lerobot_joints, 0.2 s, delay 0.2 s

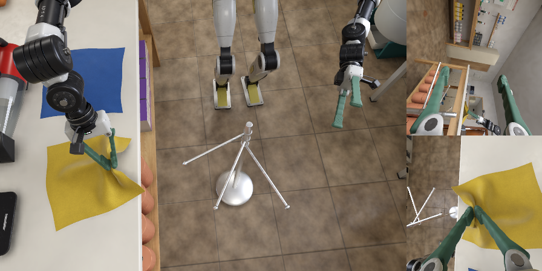R joints 120 53 -76 64 -77 -4 -92, 746 -516 939, 38 12 -92, 20 -98 -5, 2. L joints 29 29 -28 111 12 -5 -66, 635 201 859, 93 -36 4, -2 5 100, 124. Torso joints 363. Camera 1048 -262 1744, -40 1 -91, 10 99 -3
{"right_j1.pos": 120.0, "right_j2.pos": 52.6, "right_j3.pos": -76.0, "right_j4.pos": 63.7, "right_j5.pos": -76.5, "right_j6.pos": -3.7, "right_j7.pos": -91.8, "right_grip.pos": 1, "left_j1.pos": 28.6, "left_j2.pos": 29.4, "left_j3.pos": -28.2, "left_j4.pos": 111.0, "left_j5.pos": 12.0, "left_j6.pos": -4.7, "left_j7.pos": -65.6, "left_grip.pos": 100, "t1.pos": 363.2}

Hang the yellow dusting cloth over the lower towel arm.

{"right_j1.pos": 134.5, "right_j2.pos": 51.6, "right_j3.pos": -89.6, "right_j4.pos": 54.5, "right_j5.pos": -76.9, "right_j6.pos": 16.3, "right_j7.pos": -93.2, "right_grip.pos": 0, "left_j1.pos": 28.3, "left_j2.pos": 29.1, "left_j3.pos": -28.4, "left_j4.pos": 109.8, "left_j5.pos": 12.0, "left_j6.pos": -3.6, "left_j7.pos": -65.6, "left_grip.pos": 100, "t1.pos": 370.9}
